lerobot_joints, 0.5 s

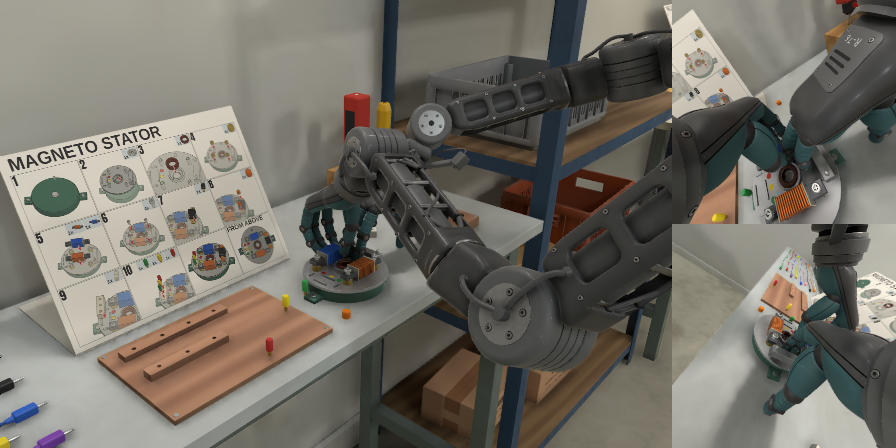R joints 71 11 -93 57 107 -42 -47, 607 62 36, 2 6 -100, 20 98 6, 86, tips 15 -4 125, 24 97 125, 6 98 125, -10 40 66. L joints 31 15 -29 85 17 -71 25, 643 128 53, -1 -9 -100, -100 7 0, 16, tips 12 -32 124, 21 -61 125, 2 -65 126, -14 -64 121. Torso joints 405. Base. Camera 19 872 529, 59 -70 -41, -76 -65 1
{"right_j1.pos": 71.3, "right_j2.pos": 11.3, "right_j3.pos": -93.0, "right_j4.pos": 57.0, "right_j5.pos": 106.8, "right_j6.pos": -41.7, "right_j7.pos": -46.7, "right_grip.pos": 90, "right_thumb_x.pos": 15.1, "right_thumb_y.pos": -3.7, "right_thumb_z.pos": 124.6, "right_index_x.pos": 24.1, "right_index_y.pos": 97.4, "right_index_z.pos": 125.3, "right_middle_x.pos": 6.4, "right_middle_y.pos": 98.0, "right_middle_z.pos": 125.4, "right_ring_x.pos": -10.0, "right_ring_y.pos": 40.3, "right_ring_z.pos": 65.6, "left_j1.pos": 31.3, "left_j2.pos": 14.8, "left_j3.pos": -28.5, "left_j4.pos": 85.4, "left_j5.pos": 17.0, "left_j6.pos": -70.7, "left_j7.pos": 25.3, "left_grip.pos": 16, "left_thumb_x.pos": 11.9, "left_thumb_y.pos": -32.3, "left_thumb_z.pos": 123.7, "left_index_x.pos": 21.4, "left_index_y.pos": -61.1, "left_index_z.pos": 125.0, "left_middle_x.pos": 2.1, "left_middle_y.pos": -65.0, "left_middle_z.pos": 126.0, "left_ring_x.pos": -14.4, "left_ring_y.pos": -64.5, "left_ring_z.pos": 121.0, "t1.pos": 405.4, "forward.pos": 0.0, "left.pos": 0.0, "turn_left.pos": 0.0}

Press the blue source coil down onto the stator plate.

{"right_j1.pos": 71.4, "right_j2.pos": 8.9, "right_j3.pos": -94.7, "right_j4.pos": 54.1, "right_j5.pos": 106.0, "right_j6.pos": -43.4, "right_j7.pos": -45.4, "right_grip.pos": 88, "right_thumb_x.pos": 15.2, "right_thumb_y.pos": -4.0, "right_thumb_z.pos": 124.4, "right_index_x.pos": 24.1, "right_index_y.pos": 97.5, "right_index_z.pos": 125.3, "right_middle_x.pos": 4.4, "right_middle_y.pos": 94.0, "right_middle_z.pos": 127.4, "right_ring_x.pos": -10.0, "right_ring_y.pos": 40.3, "right_ring_z.pos": 65.9, "left_j1.pos": 31.8, "left_j2.pos": 15.1, "left_j3.pos": -27.9, "left_j4.pos": 86.4, "left_j5.pos": 16.5, "left_j6.pos": -72.5, "left_j7.pos": 26.2, "left_grip.pos": 0, "left_thumb_x.pos": 21.0, "left_thumb_y.pos": -73.4, "left_thumb_z.pos": 101.7, "left_index_x.pos": 19.4, "left_index_y.pos": -37.3, "left_index_z.pos": 114.1, "left_middle_x.pos": 4.1, "left_middle_y.pos": -50.1, "left_middle_z.pos": 119.1, "left_ring_x.pos": -12.4, "left_ring_y.pos": -58.5, "left_ring_z.pos": 120.0, "t1.pos": 405.2, "forward.pos": 0.0, "left.pos": 0.0, "turn_left.pos": 0.0}
